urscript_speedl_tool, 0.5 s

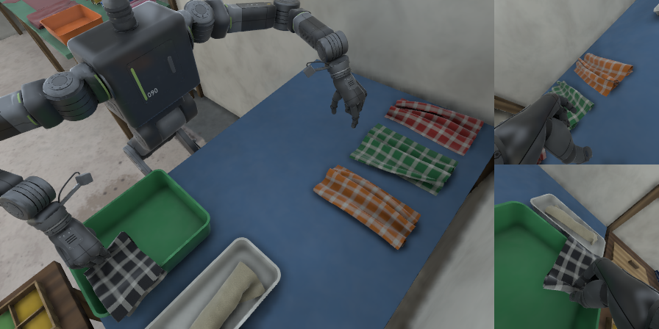R -440 640 245, -8 99 8, 71 12 -70, 0, tips 13 39 126, 16 54 126, 7 45 64, -10 42 58, -22 41 52. L 240 638 660, 0 100 0, -55 0 84, 47, tips 15 -4 124, 15 -89 125, 6 -43 74, -10 -40 66, -21 -39 60. Base. Camera 740, -9 79 61, 99 12 0

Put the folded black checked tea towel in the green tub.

speedl(in_tool([-0.008, -0.069, 0.089, 0.03, 0.00, 0.00]), a=5) # right
rq_move(255) # right
set_thumb([0.000, 0.000, 0.000]) # right
set_index([0.000, 0.000, 0.000]) # right
set_middle([0.000, 0.000, 0.000]) # right
set_ring([0.000, 0.000, 0.000]) # right
set_little([0.000, 0.000, 0.000]) # right
speedl(in_tool([0.000, 0.001, 0.000, 0.00, 0.00, 0.00]), a=5) # left
rq_move(130) # left
set_thumb([0.000, 0.000, 0.000]) # left
set_index([0.000, 0.000, 0.000]) # left
set_middle([0.000, 0.000, 0.000]) # left
set_ring([0.000, 0.000, 0.000]) # left
set_little([0.000, 0.000, 0.000]) # left
set_base([0.000, 0.000, 0.000])
